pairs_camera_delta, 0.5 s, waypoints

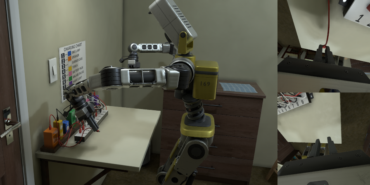R -37 -82 1848, 0 100 -7, 18 7 98, 25. L -209 172 1381, 50 84 20, 12 -30 95, 11. Base. Camera 672, 3 -96 -29

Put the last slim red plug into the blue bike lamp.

R: position x=+0 y=+0 z=+0 | L: position x=-135 y=-83 z=+78 rotation rx=+5.1 ry=-7.0 rz=+34.1 grip=-11 | base forward=+0 left=+0 turn_left=+0.0
